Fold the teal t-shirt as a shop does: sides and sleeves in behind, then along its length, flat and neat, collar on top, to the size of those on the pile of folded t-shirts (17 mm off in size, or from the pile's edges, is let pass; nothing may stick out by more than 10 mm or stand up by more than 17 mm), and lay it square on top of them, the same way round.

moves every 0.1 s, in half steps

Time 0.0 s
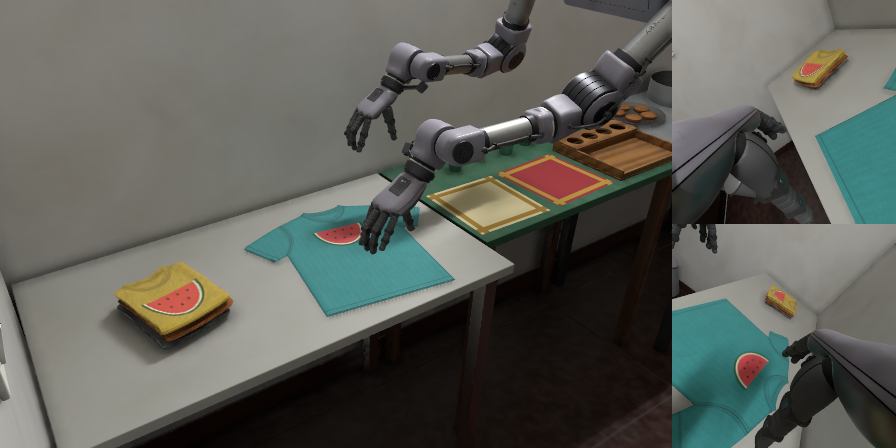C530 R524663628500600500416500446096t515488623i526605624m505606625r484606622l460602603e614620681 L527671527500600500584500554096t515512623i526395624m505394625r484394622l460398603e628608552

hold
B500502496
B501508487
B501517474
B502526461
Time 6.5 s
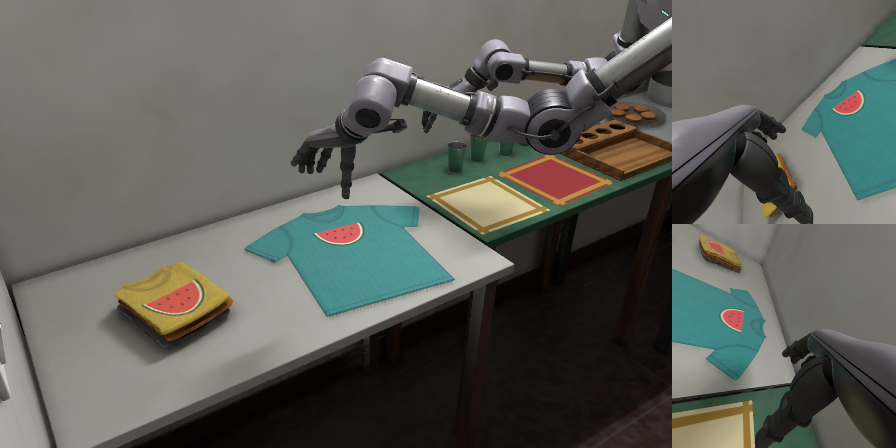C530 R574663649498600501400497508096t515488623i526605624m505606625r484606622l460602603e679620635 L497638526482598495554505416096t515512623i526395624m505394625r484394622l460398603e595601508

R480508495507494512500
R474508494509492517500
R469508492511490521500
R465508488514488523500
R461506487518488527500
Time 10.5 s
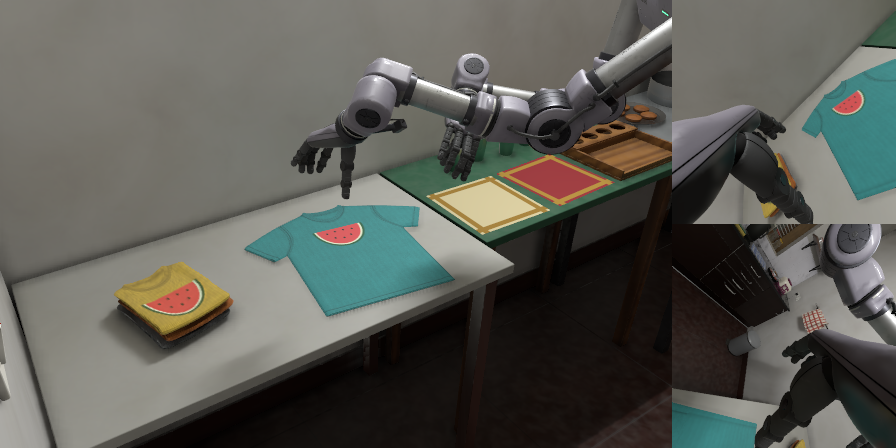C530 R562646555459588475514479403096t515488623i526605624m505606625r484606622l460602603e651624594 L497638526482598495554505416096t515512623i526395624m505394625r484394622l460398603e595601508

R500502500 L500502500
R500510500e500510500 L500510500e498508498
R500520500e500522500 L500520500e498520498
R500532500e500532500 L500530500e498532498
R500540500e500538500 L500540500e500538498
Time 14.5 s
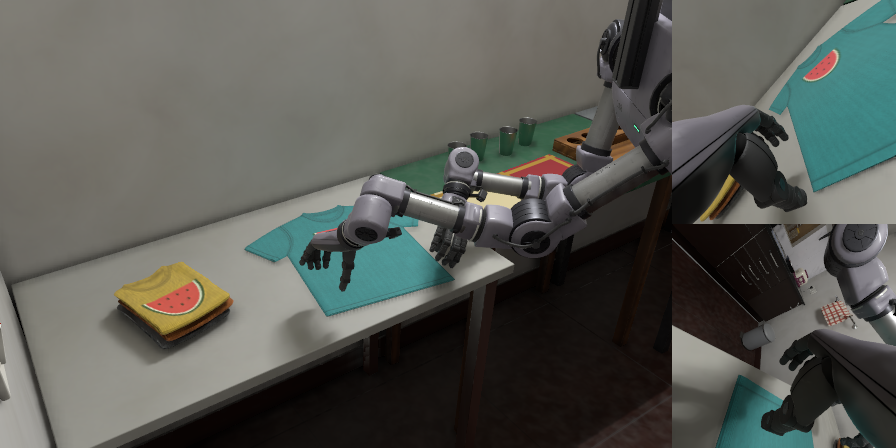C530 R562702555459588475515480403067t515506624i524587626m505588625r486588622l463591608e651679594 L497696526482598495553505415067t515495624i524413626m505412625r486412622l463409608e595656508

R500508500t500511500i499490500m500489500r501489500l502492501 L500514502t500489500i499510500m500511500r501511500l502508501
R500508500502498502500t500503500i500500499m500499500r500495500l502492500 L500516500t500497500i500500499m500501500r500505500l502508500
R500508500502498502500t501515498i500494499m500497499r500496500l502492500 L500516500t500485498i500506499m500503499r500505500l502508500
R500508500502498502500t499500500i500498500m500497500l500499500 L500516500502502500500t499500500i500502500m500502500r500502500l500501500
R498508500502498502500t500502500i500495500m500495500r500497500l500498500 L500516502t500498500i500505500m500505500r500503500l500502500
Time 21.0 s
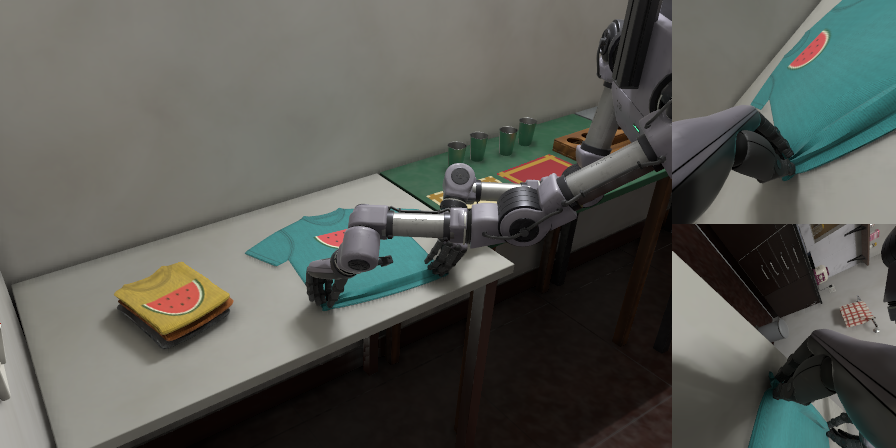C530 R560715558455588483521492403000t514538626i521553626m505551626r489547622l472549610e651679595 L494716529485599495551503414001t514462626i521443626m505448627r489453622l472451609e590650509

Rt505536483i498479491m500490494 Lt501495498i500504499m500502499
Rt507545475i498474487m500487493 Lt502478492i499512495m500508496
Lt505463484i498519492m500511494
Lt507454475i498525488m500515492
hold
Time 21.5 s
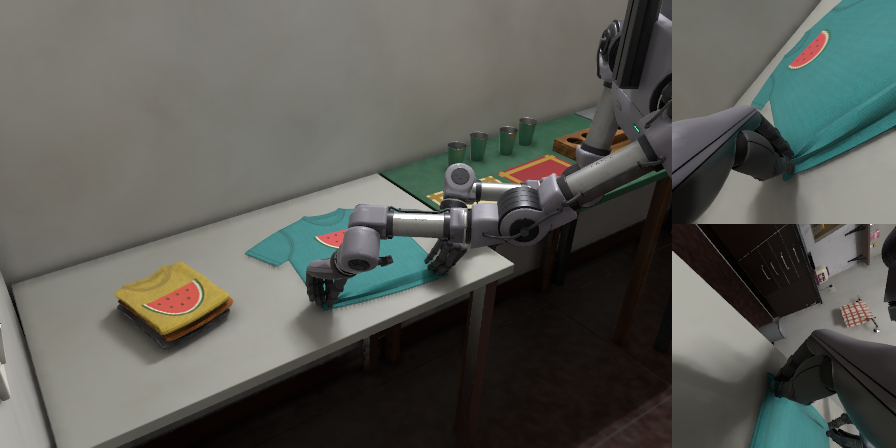C530 R560715558455588483521492403000t513541625i521551626m505551626r489547622l472548610e651679595 L494715529485599494551503414000t514460625i521444627m505448627r489453622l472451609e590650509

hold
hold
hold
hold
hold
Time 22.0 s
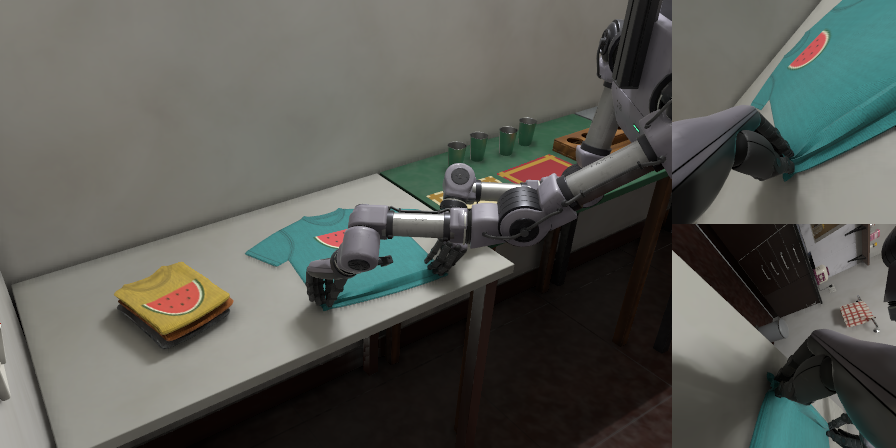C530 R560715558455588483521492403000t513541625i521551626m505551626r489547622l472548610e651679595 L494715529485599494551503414000t514459625i521444627m505448627r489453622l472451609e590650509

hold
hold
hold
hold
hold
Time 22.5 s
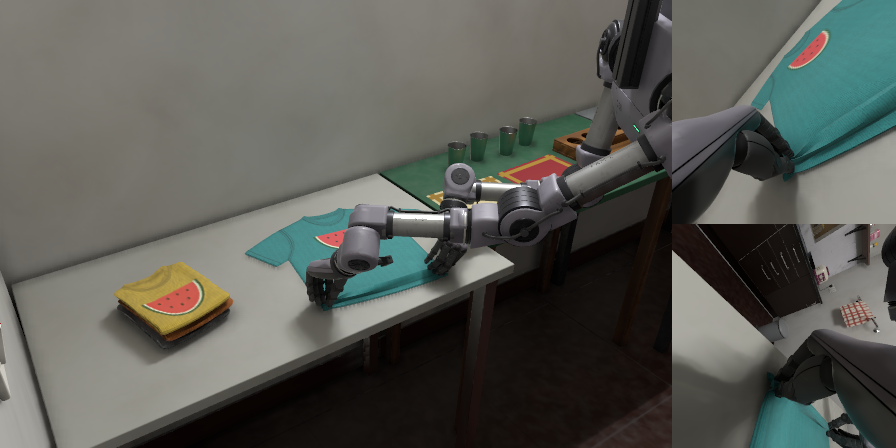C530 R560715558455588483521492403000t513541625i521551626m505551626r489547622l472548610e651679595 L494715529485599494551503414000t514459625i521444627m505448627r489453622l472451609e590650509

hold
hold
hold
hold
hold
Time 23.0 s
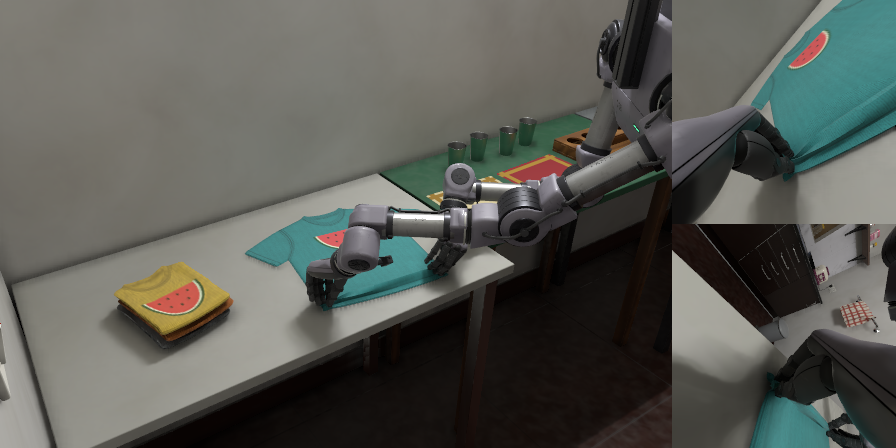C530 R560715558455588483521492403000t513541625i521551626m505551626r489547622l472548610e651679595 L494715529485599494551503414000t514459625i521444627m505448627r489453622l472451609e590650509

hold
hold
hold
hold
hold
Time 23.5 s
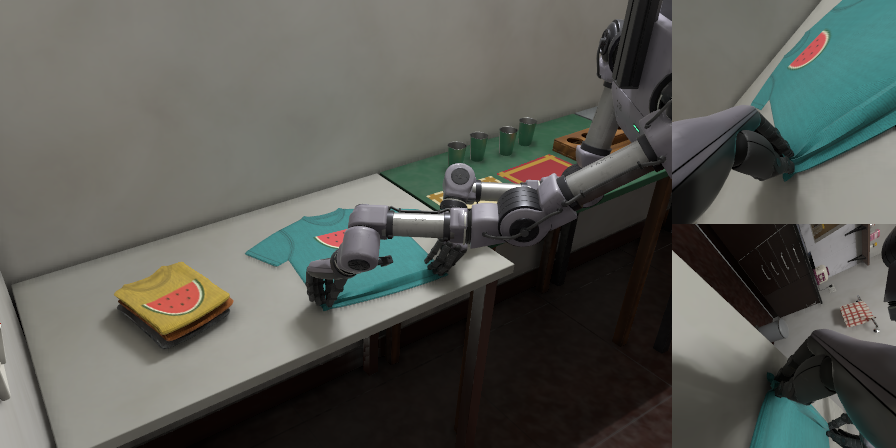C530 R560715558455588483521492403000t513541625i521551626m505551626r489547622l472548610e651679595 L494715529485599494551503414000t514459625i521444627m505448627r489453622l472451609e590650509

hold
hold
hold
R502498500 L504500500500500500500
R502492500498500498500 L504494500
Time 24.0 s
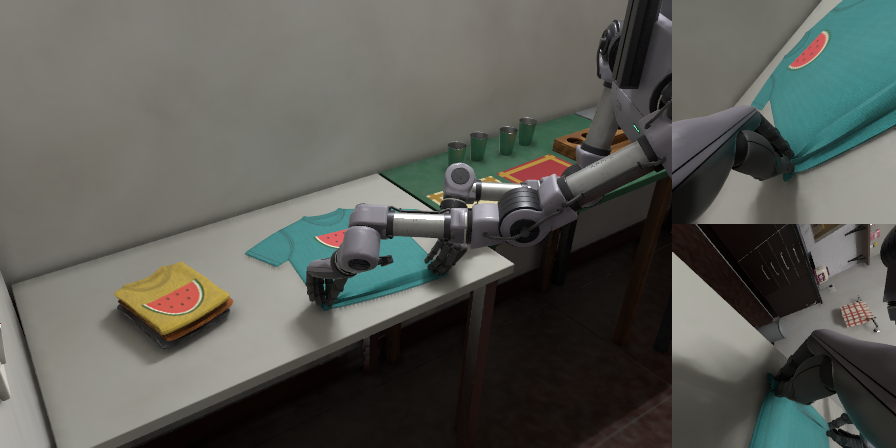C530 R560715558455588483521492403000t513542625i521551626m505551626r489547622l472548610e651679595 L495715529485599495551503414000t514459625i521444627m505448627r489453622l472451609e590650509

R502484500496500498500 L504488500
R500478502496500498500 L500480500500500502500
R498476502496500498500 L500476500
R498476500494500498500 L500476500
R500476500494500498500 L500476500
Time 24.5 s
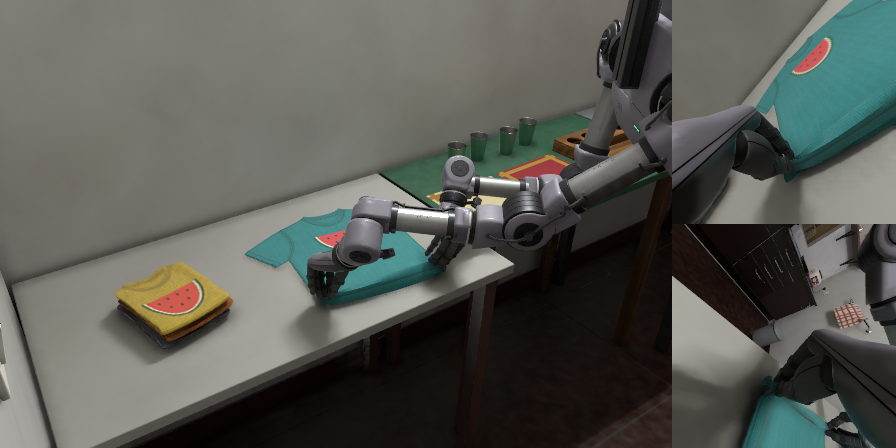C530 R560709558457588479521487403000t513542625i521551626m505552626r489547622l472548610e650679596 L495710529484599495551503414000t514459625i521444627m505448627r489453622l472451609e592652509

R500474500494500498500 L500474500502500502500
R498474500 L500474500
R500476500496500498500 L500476498
R500478500494500498500 L500476500
R500478502 L500478500
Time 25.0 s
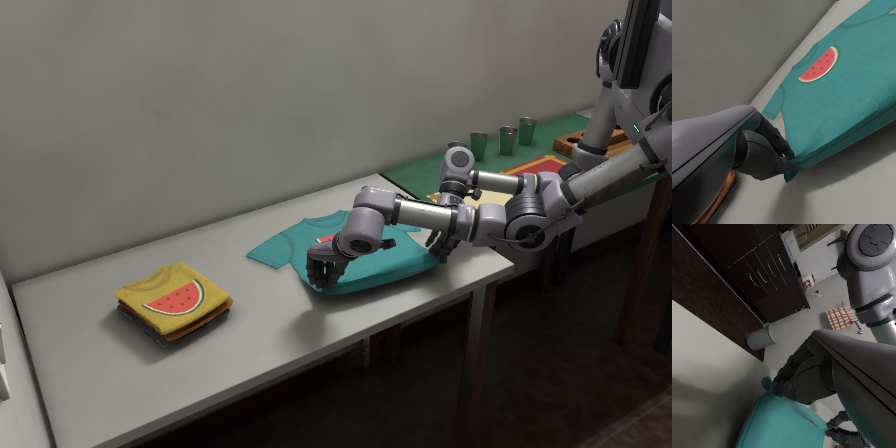C530 R560703558458587475521483404000t513542625i521551626m505552626r489547622l472548610e649679597 L495703529483598495551505414000t514459625i521444627m505448627r489453622l472451609e593653509

R500482500496500500500 L500482500
R500484500496500498500 L500486500500500502500
L500492500
L500498500
hold
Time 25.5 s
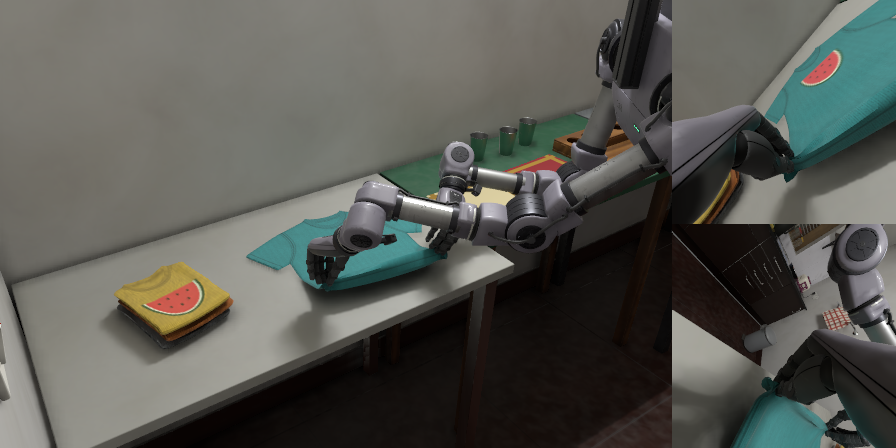C530 R561700558458587474521481404000t512542625i521551626m505552626r489547622l472548610e648679598 L495701529482598496551505414000t514459625i521444627m505448627r489453622l472451609e593654509

hold
hold
hold
hold
hold
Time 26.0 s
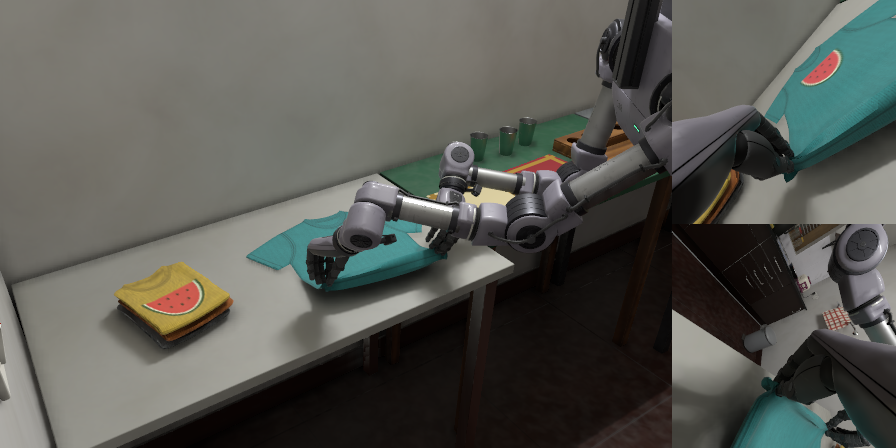C530 R561700558458587473521481404000t512542625i521551626m505552626r489547622l472548610e648679598 L495701529482598496551505414000t514459625i521444627m505448627r489453622l472451609e593654509

hold
R500498500 L500498500
R500492500e500494500 L500494500e498492500
R500486500e500486500 L500486500e498484500
R498478498e500476500 L500476500e498474500
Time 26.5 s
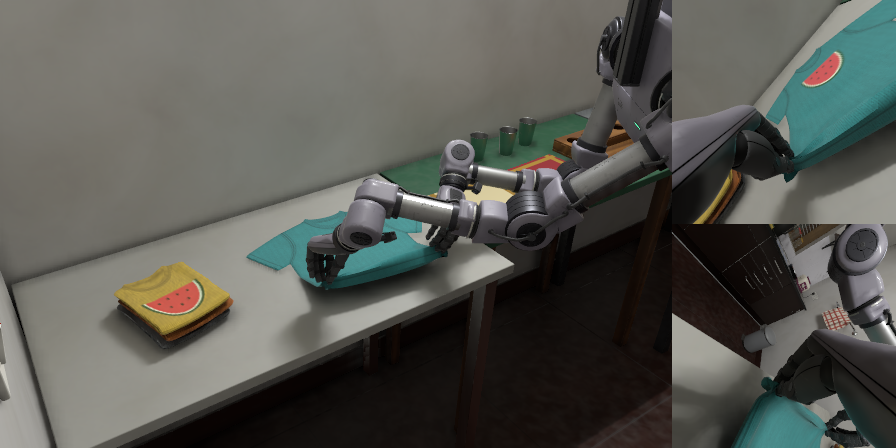C530 R561698558458587473521481404000t512542625i521551626m505552626r489547622l472548610e648678598 L495699529482598496551505414000t514459625i521444627m505448627r489453622l472451609e593652509

R500470498e500470500 L500470500e500468500
R500460500e500462500 L500462500e500460500
R500456500e500458500 L500458500e498456500
R500448500e498454500 L500448500e498454500
R500446500e498456500 L500446500e498454500
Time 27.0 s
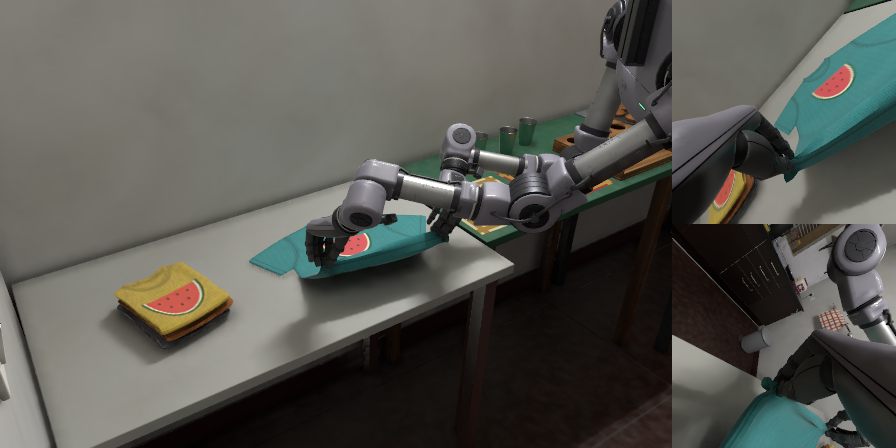C530 R561687558458587473521481404000t512542625i521551626m505552626r489547622l472548610e648668598 L495687529482598496551505414000t514459625i521444627m505448627r489453622l472451609e593642509

R500450500e498456500 L500448500e498456500
R500454500e500456500 L500454500e498456500
R500458500e500458500 L500458500e498456500
R500456500e500456500 L500456500e500454500
R500456500e500456500 L500454500e500454500
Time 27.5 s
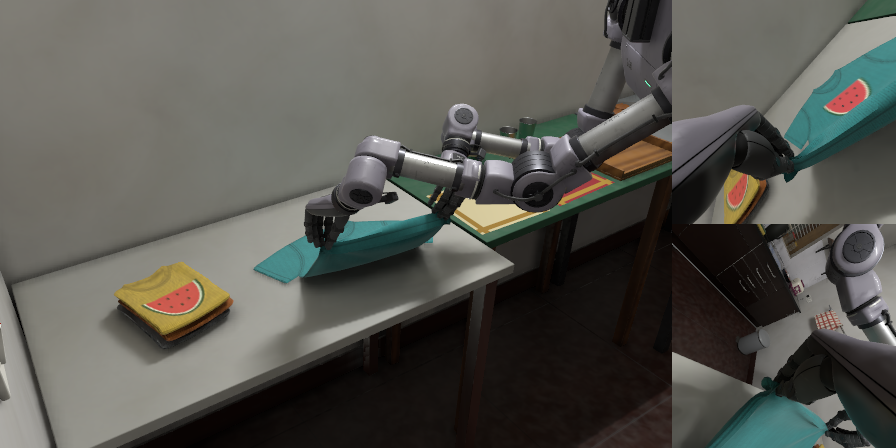C530 R560675558458587473521481404000t512542625i521551626m505552626r489547622l472548610e648656598 L495675529482598496551505414000t514459625i521444627m505448627r489453622l472451609e593631509

R500454500e500456500 L500454500e500454500
R500452500e500454500 L500454500e498454500
R500456500e500454500 L500456500e498454500
R500456498e500456500 L500456500e498454500
R500456498e500456500 L500456498e500454500
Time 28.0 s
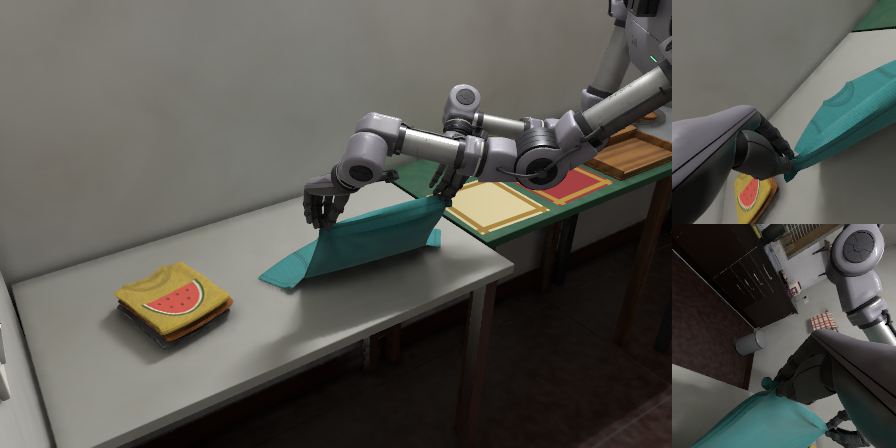C530 R561663558458587473521481404000t512542625i521551626m505552626r489547622l472548610e648645598 L495664529482598496551505414000t514459625i521444627m505448627r489453622l472451609e593619509

R500454500e500456500 L500454498e498454500
R500456500e500456500 L500456500e500454500
R500454500e500454500 L500454500e500454500
R500454500e500454500 L500454500e498454500
R500456500e500456500 L500456500e498454500
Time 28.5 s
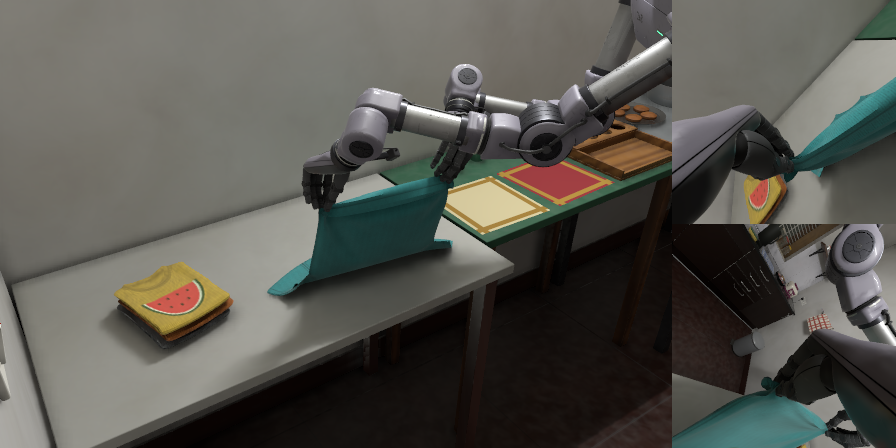C530 R560651558458587473521481404000t512542625i521551626m505552626r489547622l472548610e648633598 L495652529482598496551505414000t514459625i521444627m505448627r489453622l472451609e593608509

R500456500e500456500 L500456500e498454500
R500456500e500456500 L500456500e498456500
R500454500e500456500 L500454500e498456500
R500454500e500456500 L500454500e498454500
R500458500e500456500 L500458500e498456500
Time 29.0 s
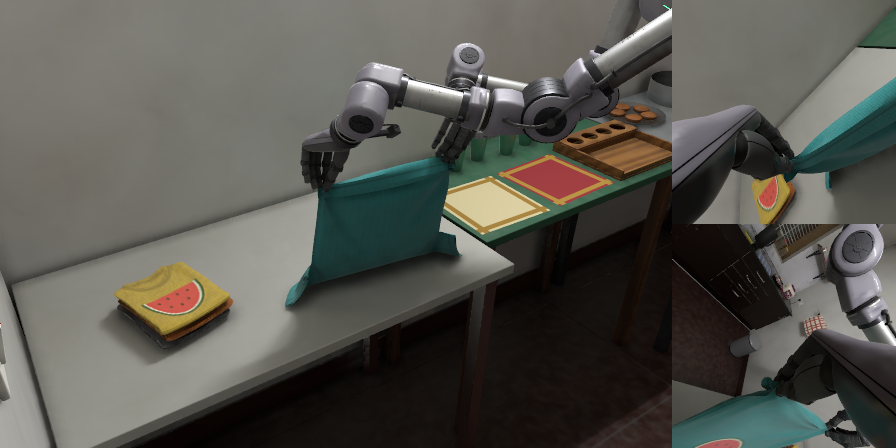C530 R560640558458587473521481404000t512543625i521551626m505552627r489547622l472548610e647621598 L495640529482598496551505414000t514459625i521444627m505448627r489453622l472451609e593596509

R500456500e500456500 L500456500e498454500
R500456500e500456500 L500456500e498456500
R500456500e500456500 L500456500e500454500
R500456500e500456500 L500456500e500454500
R500456500e500456500 L500456500e500454500
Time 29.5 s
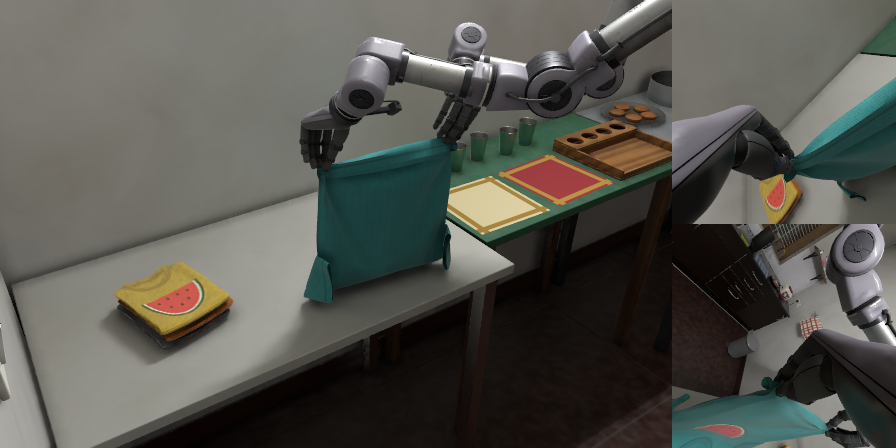C530 R561628558458587473521481404000t512543625i521551626m505552627r489547622l472548610e648610598 L495629529482598496551505414000t514459625i521444627m505448627r489453622l472451609e593584509

R500456500e500456500 L500456500e498454500
R500460500e502456500 L500460500e500456500
R500468500e502456502 L500468500e500456498
R500474500e502466502 L500474500e500464498
R500484500e502480500 L500484498e498478500
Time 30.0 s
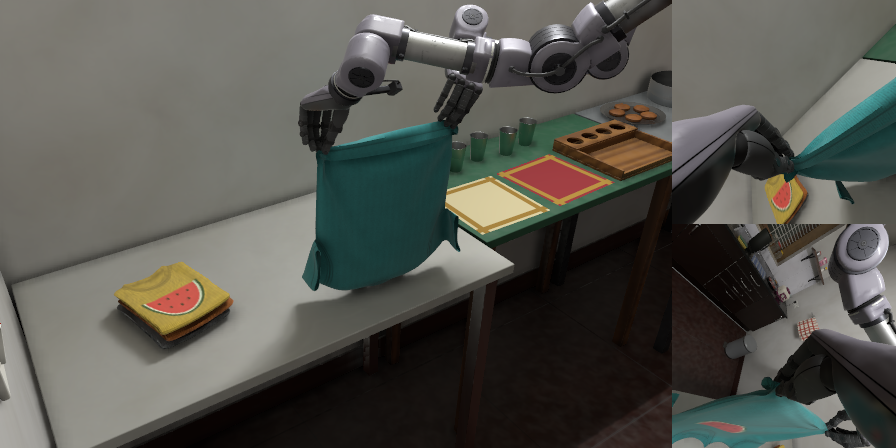C530 R560620558458587473521481404000t512543625i521551626m505552627r489547622l472548610e648599598 L495620529482598496551505414000t514459625i521444627m505448627r489453622l472451609e593573509

R502492500 L500492498
L500496500
hold
hold
hold
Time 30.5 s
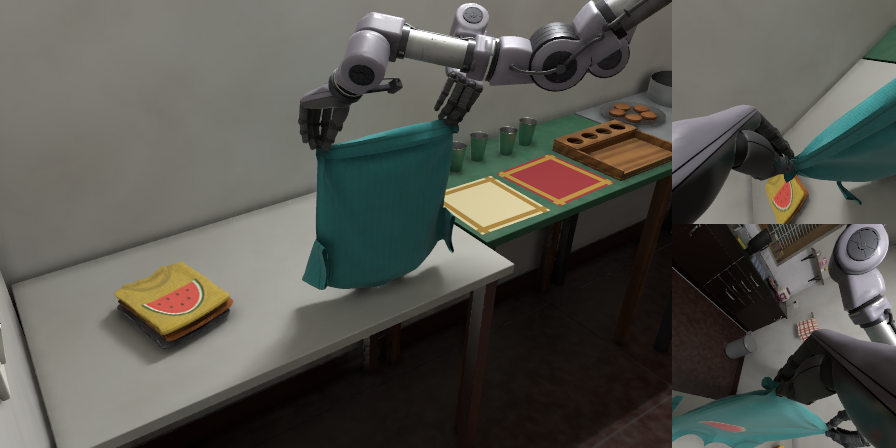C530 R561619558458587473521481404000t512543625i521551626m505552627r489547622l472548610e648598598 L495620529482598496551505414000t514459625i521444627m505448627r489453622l472451609e593573509

hold
hold
R500498500
hold
hold
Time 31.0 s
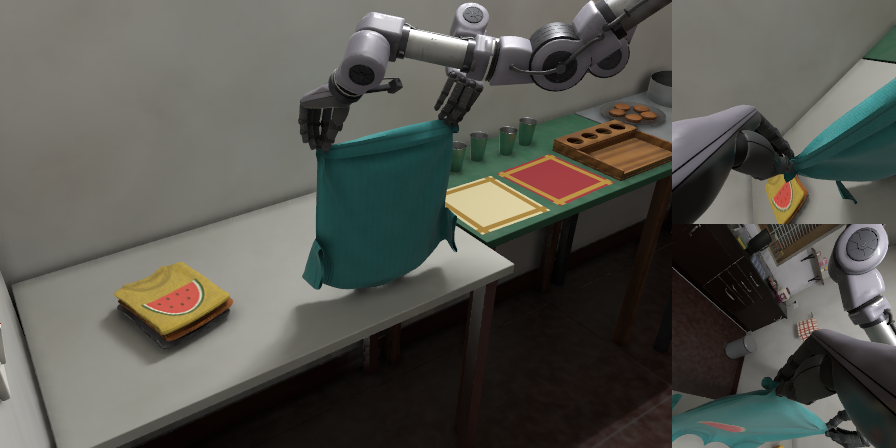C530 R561619558458587473521481404000t512543625i521551626m505552627r489547622l472548610e648598598 L495620529482598496551505414000t514459625i521444627m505448627r489453622l472451609e593573509

B496505500
B488515500
B479528500
B471538500
B466545500
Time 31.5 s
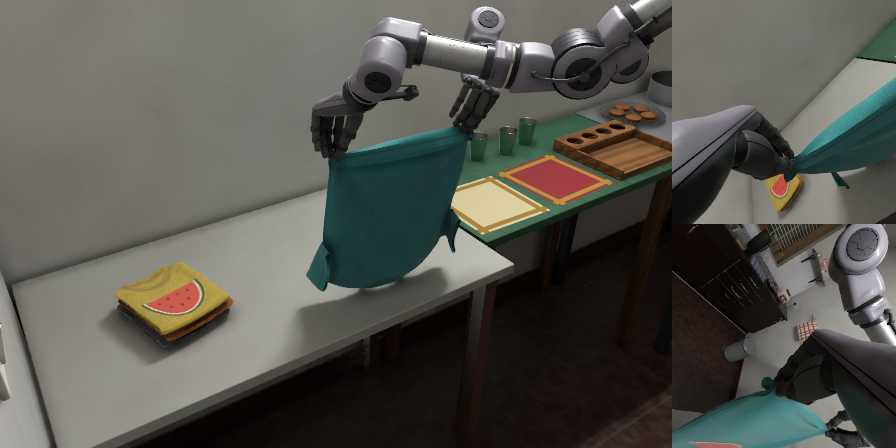C530 R568619545458587473521481404000t512543625i521551626m505552627r489547622l472548610e654598588 L503620516482598496551505414000t514458625i521444627m505448627r489453622l472451609e599572499

B462550500
B461551500
B463549500
B465546499
B470539499
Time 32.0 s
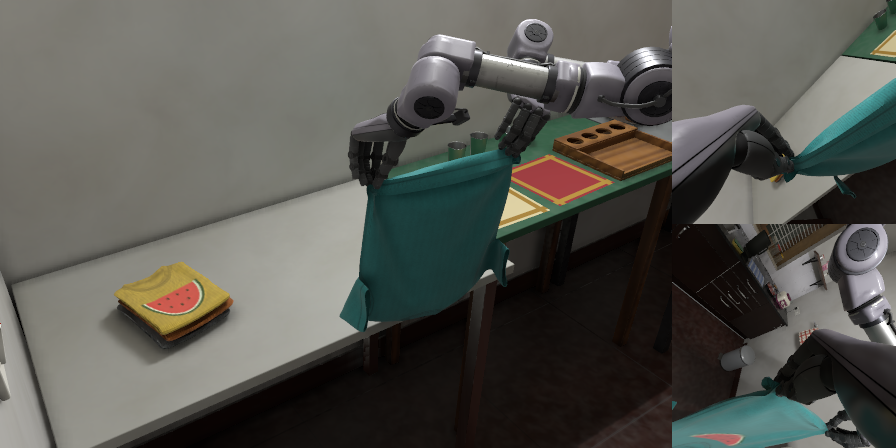C530 R585619518458587473521481404000t512543625i521551626m505552627r489547622l472548610e671598560 L520620489482598495551505414000t514458625i521444627m505448627r489453622l472451609e616573472

B477530500
B486519500
B494509500
hold
hold
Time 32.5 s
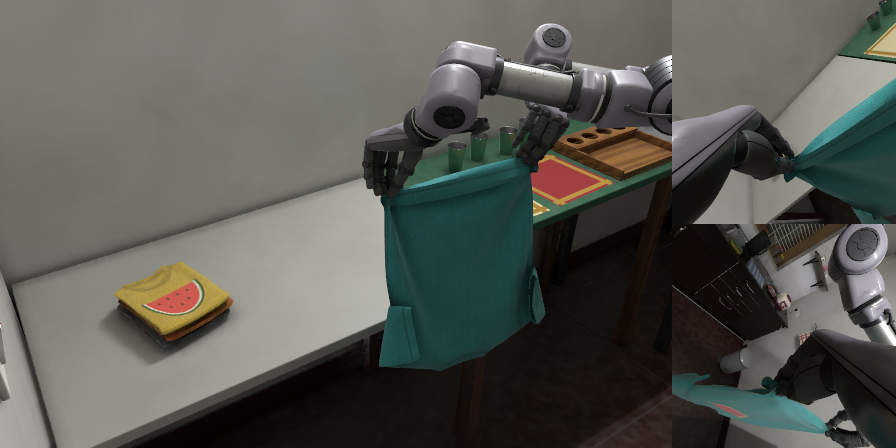C530 R590619511458587474521481404000t512543625i521551626m505552627r489547622l472548610e677598551 L524620482482598496551505414000t514458625i521444627m505448627r489453622l472451609e622573462

hold
R500500500
hold
hold
hold
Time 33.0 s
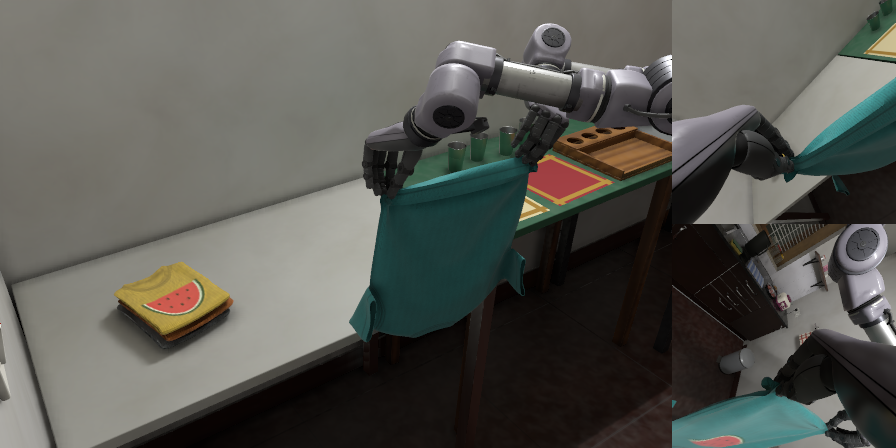C530 R590619511458587474521481404000t512543625i521551626m505552627r489547622l472548610e677598551 L524620482482598496551505414000t514458625i521444627m505448627r489453622l472451609e622573462

hold
hold
hold
hold
R500504500 L500504500
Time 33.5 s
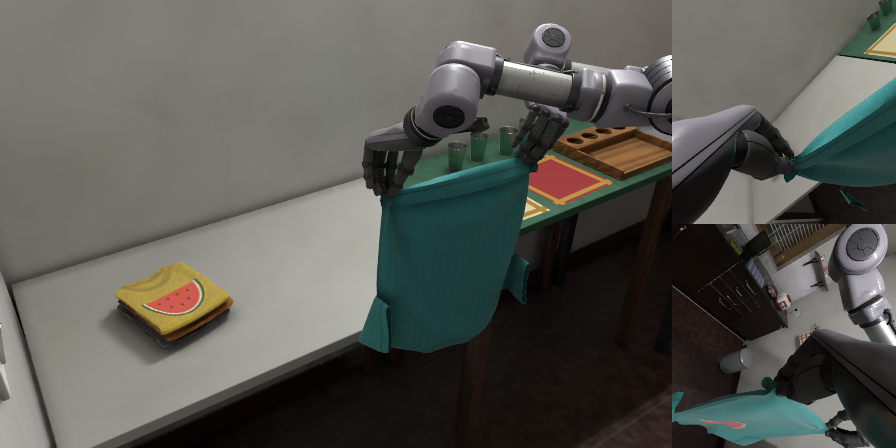C530 R590619511458587474521481404000t512543625i521551626m505552627r489547622l472548610e677598551 L524620482482598496551505414000t514458625i521444627m505448627r489453622l472451609e622573462

R500510500e500510500 L500510500e500510500
R500520500e500522500 L500520500e500522500
R502528500e500532500 L500528500e500532500
R500536500e500538500 L500536500e500538500
R500544500e500542500 L500542500e500542500
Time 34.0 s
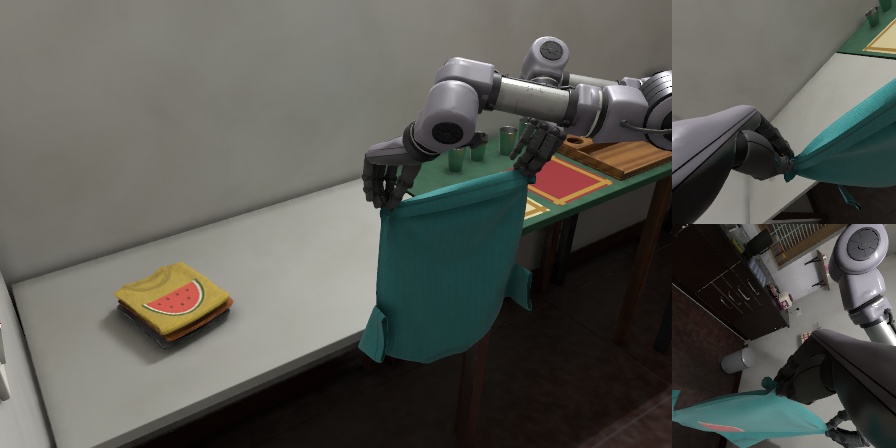C530 R590626511458587474521481404000t512543625i521551626m505552627r489547622l472548610e677604551 L524627482482598496551505414000t514458625i521444627m505448627r489453622l472451609e622578462

R500548500e502544500 L500550500e500542500
R500552500e502544500 L500554500e500542500
R500548500e502544500 L500548500e500544500
R500546500e502544500 L500544500e500544500
R500544500e500544500 L500544500e500544500
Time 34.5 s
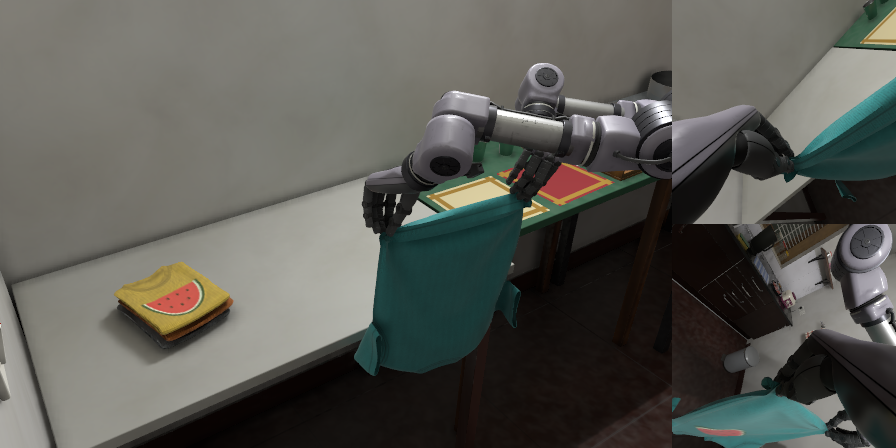C530 R590639511458587474521481404000t512543625i521551626m505552627r489547622l472548610e678615551 L524640482482598496551505414000t514458625i521444627m505448627r489453622l472451609e622590462

R500544500e500544500 L500544500e500542500
R500540500e500544500 L500542500e500544500
R500542500e500544500 L500542500e500544500
R500540500e500542500 L500540500e500542500
R500544500e500542500 L500544500e500542500
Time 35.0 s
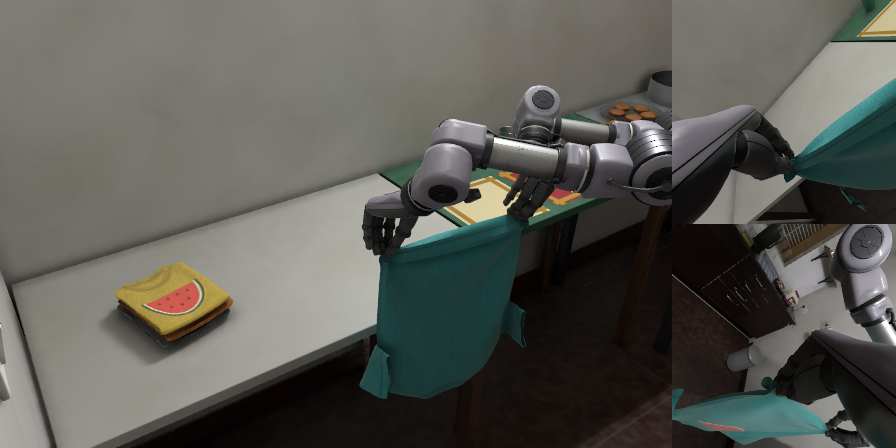C530 R590650511458587474521481404000t512543625i521551626m505552627r489547622l472548610e678626551 L524651482482598496551505414000t514458625i521444627m505448627r489453622l472451609e622601462

R500542500e500542500 L500542500e500542500
R500542500e500542500 L500540500e500542500
R500538500e500542500 L500538500e500542500
R500542500e500544500 L500544500e500542500
R500544500e500544500 L500544500e500544500
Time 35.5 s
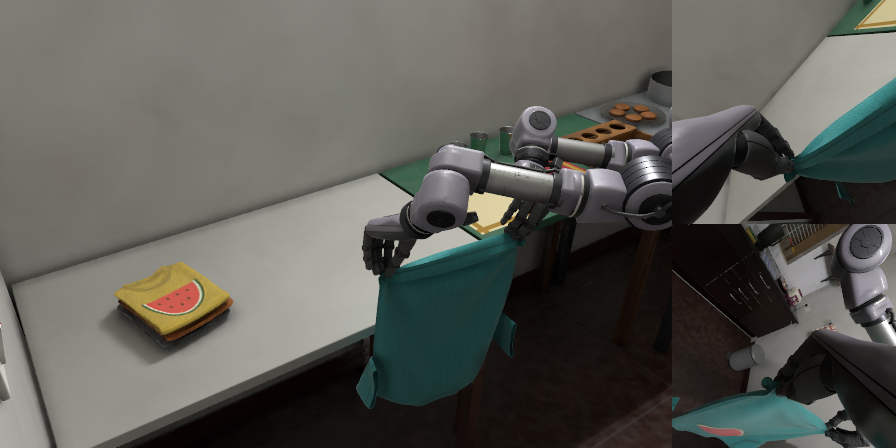C530 R590661511458587474521481404000t512543625i521551626m505552627r489547622l472548610e678637551 L524662482482598496551505414000t514458625i521444627m505448627r489453622l472451609e622612462

R500542500e500544500 L500542500e500544500
R500542500e500544500 L500542500e500544500
R500544500e500544500 L500546500e500544500
R502542500e500544500 L500542500e500542500
R500546500e500544500 L500544500e500544500
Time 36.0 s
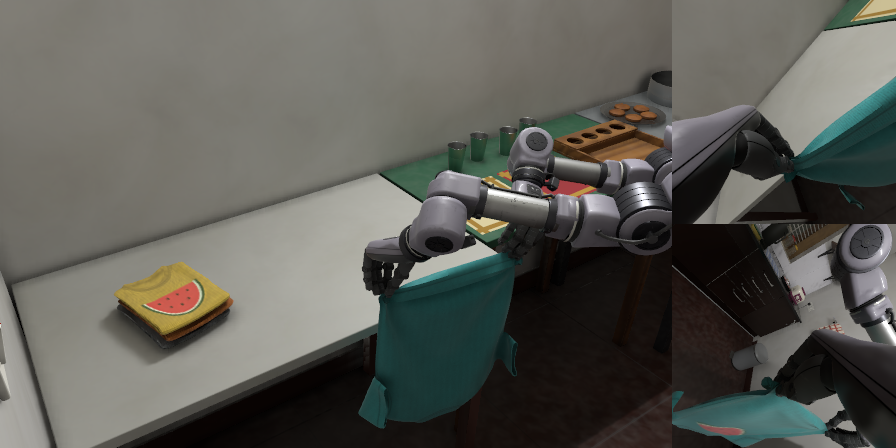C530 R590673511458587474521481404000t512543625i521551626m505552627r489547622l472548610e678649551 L524673482482598496551505414000t514458625i521444627m505448627r489453622l472451609e622623462

R500544500e500544500 L498542500e500542500
R500542500e500544500 L500542500e500542500
R500542500e500544500 L500542500e500544500
R500542500e500544500 L500542500e500544500
R500544500e500544500 L500546500e500544500
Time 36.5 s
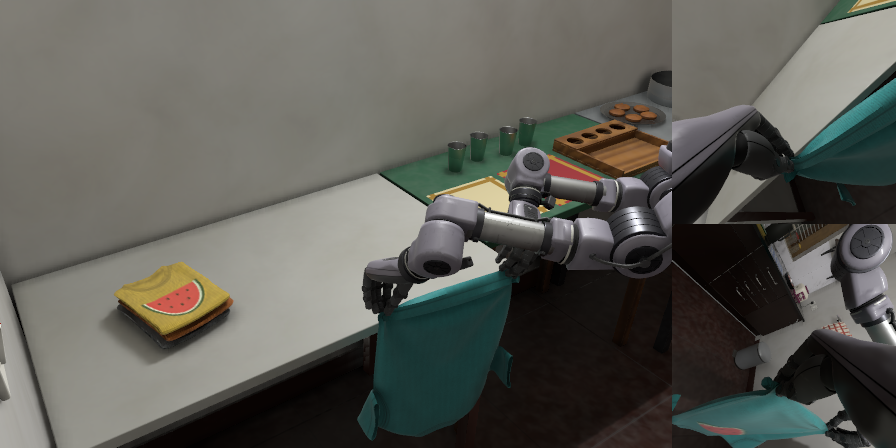C530 R590684511458587474521481404000t512543625i521551626m505552627r489547622l472548610e678660551 L524684482482598496551505414000t514458625i521444627m505448627r489453622l472451609e622634462

R500542500e500544500 L500542500e500544500
R500542500e500544500 L500542500e500544500
R500536500e498544500 L500536500e500544500
R500528500e498540500 L500528500e500540500
R500520500e498528500 L498520500e500528500
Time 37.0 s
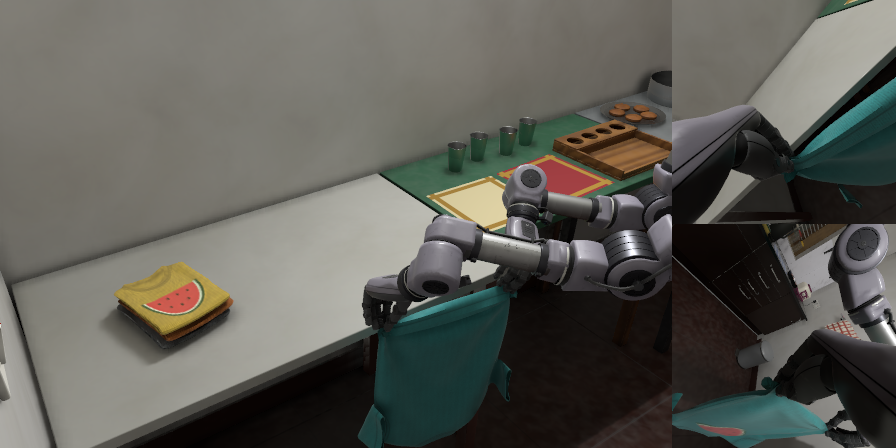C530 R590693511458587474521481404000t512543625i521551626m505552627r489547622l472548610e677671551 L524693482482598496551505414000t514458625i521444627m505448627r489453622l472451609e622646462

R500514500e500516500 L498514500e500514500
hold
hold
hold
hold
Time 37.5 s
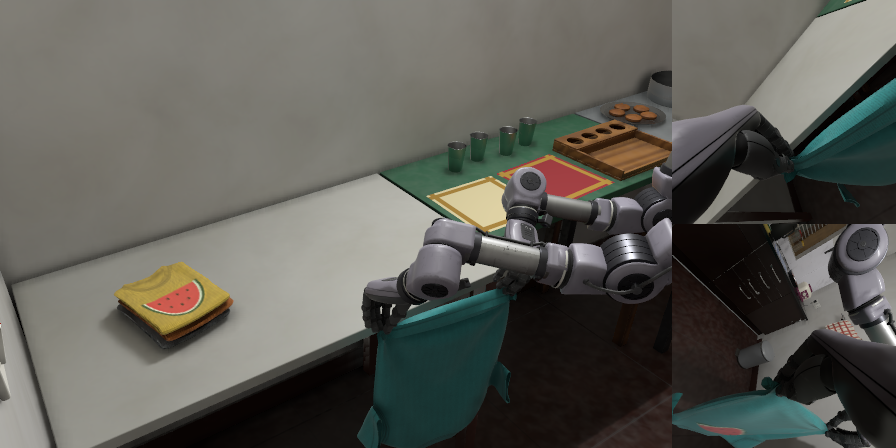C530 R590694511458587474521481404000t512543625i521551626m505552627r489547622l472548610e677673551 L524695482482598496551505414000t514458625i521444627m505448627r489453622l472451609e622647462

hold
hold
hold
B501499500
B502496500
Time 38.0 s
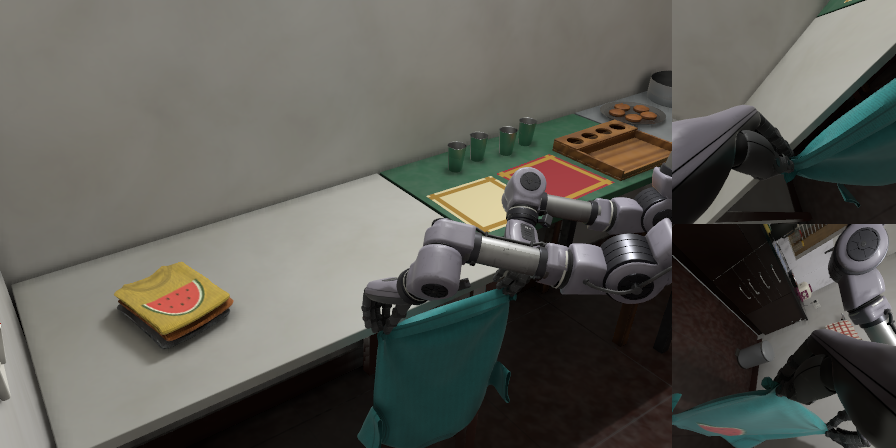C530 R590694511458587473521481404000t512543625i521551626m505552627r489547622l472548610e677673551 L524695482482598496551505414000t514458625i521444627m505448627r489453622l472451609e622647462

L500500500 B506490500
B510482500
B515474500
B519467500
B522460500
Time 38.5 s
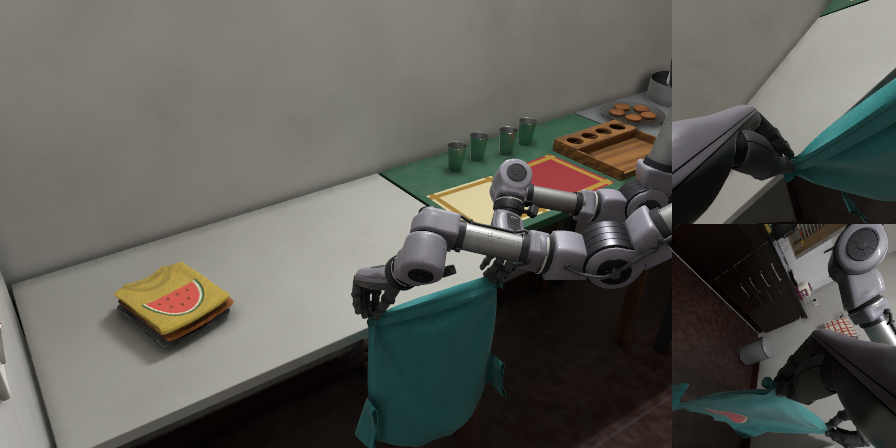C530 R584694523458587474521481404000t512543625i521551626m505553627r489547622l472548610e672673562 L518695495482598496551505414000t514458625i521444627m505448627r489453622l472451609e617648473

B525455500
B529449501
B532445501
B533442500
B534439500
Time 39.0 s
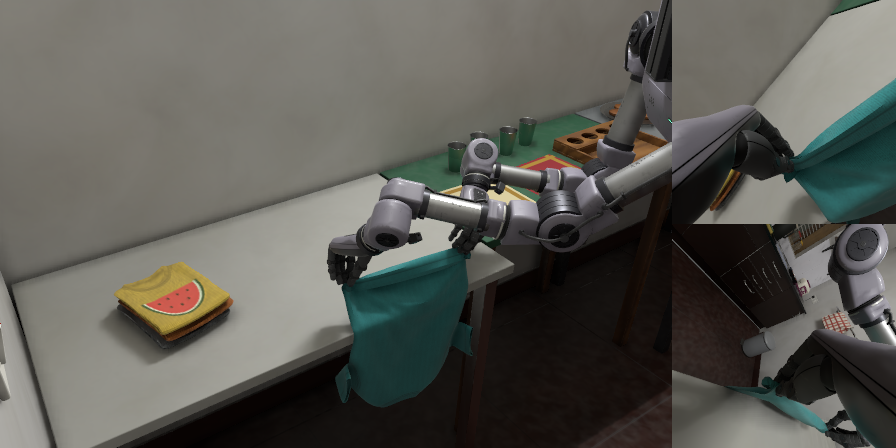C530 R571694552458587473521481404000t512543625i521551626m505553627r489547622l472548610e660673589 L505695523482598495551505414000t514458625i521444627m505448627r489453622l472451609e605648500

B536436500
B536436500
B536436500
B536437501
B535438501
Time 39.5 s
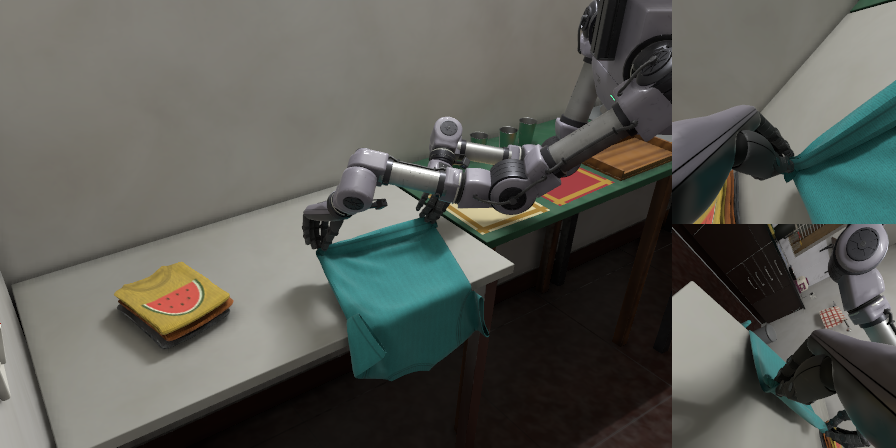C530 R555694587458587473521481404000t512543625i521551626m505553627r489547622l472548610e644673624 L490695558482598495551505414000t514458625i521444627m505448627r489453622l472451609e590648535

B533441500
B531446500
R502500498 B528451500
B526455500
B522462500
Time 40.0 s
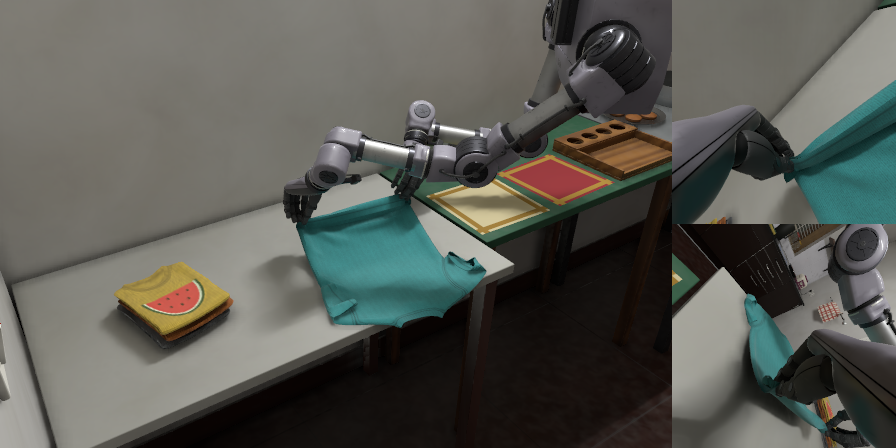C530 R542694615458587473521481404000t512543625i521551626m505553627r489547622l472548610e631673653 L477695586482598496551505414000t514458625i521444627m505448627r489453622l472451609e577648564

B518468500
B514475500
B510482500
B505491500
hold
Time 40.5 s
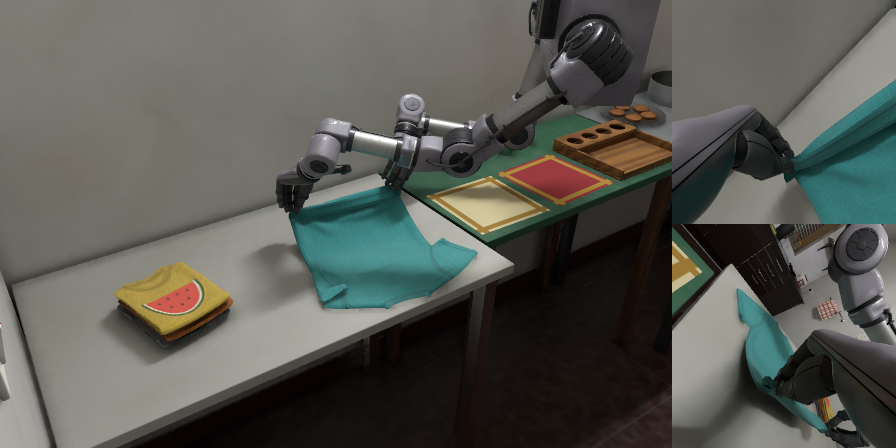C530 R538694626458587473521481404000t512543625i521551626m505553627r489547622l472548610e625673666 L472695597482598496551505414000t514458625i521444627m505448627r489453622l472451609e571648577

hold
hold
hold
hold
hold
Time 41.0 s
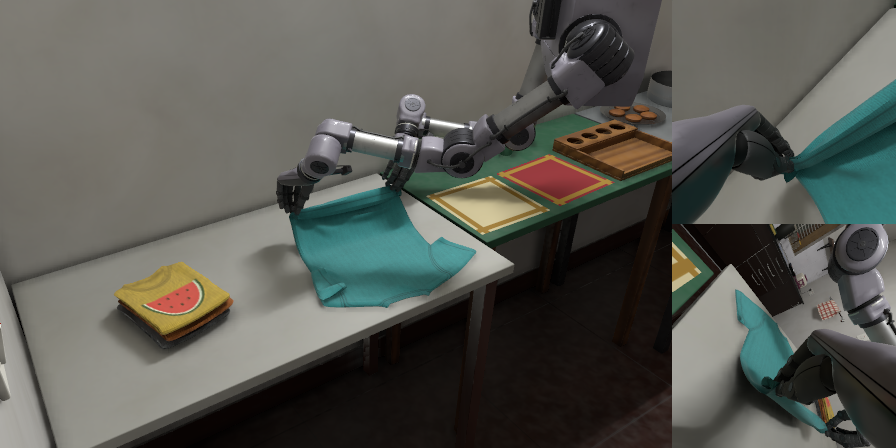C530 R538694625458587473521481404000t512543625i521551626m505553627r489547622l472548610e626673665 L473695596482598496551505414000t514458625i521444627m505448627r489453622l472451609e571648576

hold
R500510500e500510500 L500510500e500510500
R500524500e500524500 L500524500e500524500
R502538500e500538500 L500538500e500538500
R500540500e500542500 L500540500e500542500
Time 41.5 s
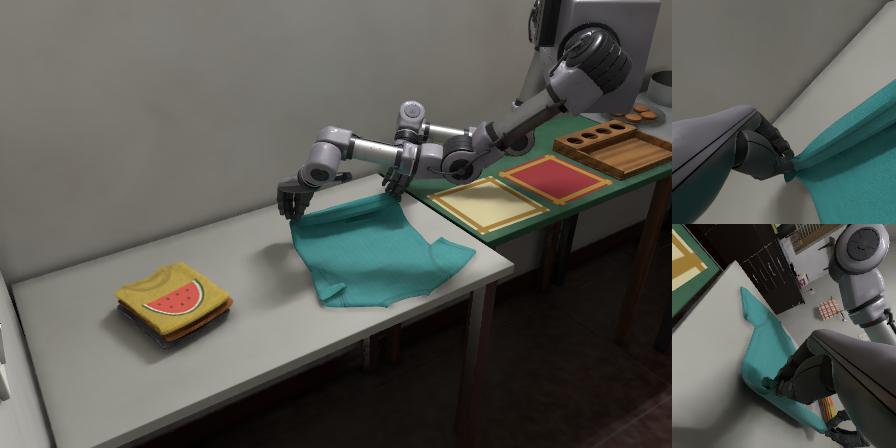C530 R538700625458587473521481404000t512543625i521551626m505553627r489547622l472548610e626677665 L473701596482598496551505414000t514458625i521444627m505448627r489453622l472451609e571652576

R500532500e500534500 L500532500e500534500
Re500518500 Le500518500
hold
hold
hold
